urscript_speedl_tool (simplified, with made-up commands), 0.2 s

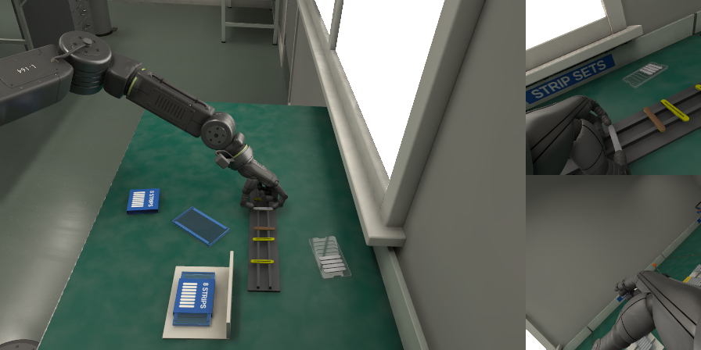R -419 309 12, 71 10 70, 71 -8 -70, 81, tips 13 -10 103, 18 89 104, 3 90 105, -11 90 102, -24 88 86. L 33 617 680, 2 94 -34, -100 0 -6, 25, tips 13 -13 90, 13 -65 91, 5 -36 61, -8 -34 54, -18 -33 49. Base. Camera 630, 3 61 79, 100 -5 0

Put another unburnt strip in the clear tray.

right: speedl(in_tool([0.000, 0.000, 0.000, 0.00, 0.00, 0.00]), a=5)
right: rq_move(0)
right: set_thumb([0.000, 0.000, 0.000])
right: set_index([0.000, 0.000, 0.000])
right: set_middle([0.000, 0.000, 0.000])
right: set_ring([0.000, 0.000, 0.000])
right: set_little([0.000, 0.000, 0.000])
left: speedl(in_tool([0.055, -0.042, -0.027, 0.01, 0.00, -0.04]), a=5)
left: rq_move(188)
left: set_thumb([0.000, 0.000, 0.000])
left: set_index([0.000, 0.000, 0.000])
left: set_middle([0.000, 0.000, -0.007])
left: set_ring([0.000, 0.000, -0.007])
left: set_little([0.000, 0.000, -0.005])
set_base([0.000, 0.000, 0.00])
